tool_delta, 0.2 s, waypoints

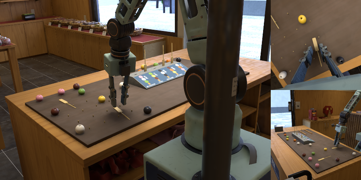R -80 408 990, -10 97 20, 89 0 46, 27. Base. Camera 468, -2 35 94, 100 5 0

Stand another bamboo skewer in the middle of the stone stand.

R498500507500500500500 B500500500
